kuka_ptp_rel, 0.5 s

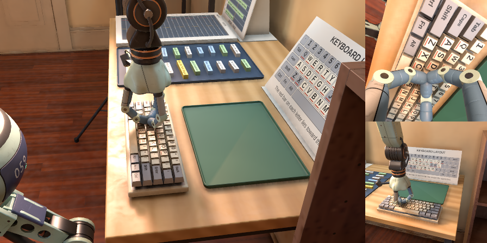R joints -6 16 133 -3 21 8, 321 37 35, 0 0 -100, 100 1 0, 0, tips 0 -7 134, 7 4 134, -7 4 134. Torso joints 211. Base. Camera 325 -637 480, 8 83 -55, 100 -9 1

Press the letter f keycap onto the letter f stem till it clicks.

PTP_REL {A1 0.06, A2 -0.69, A3 0.04, A4 -0.01, A5 0.56, A6 7.34}
SET_thumb({thumb_x 0.0, thumb_y 6.8, thumb_z -5.7})
SET_index({index_x -6.7, index_y -4.1, index_z -6.4})
SET_middle({middle_x 7.4, middle_y -3.7, middle_z -6.8})
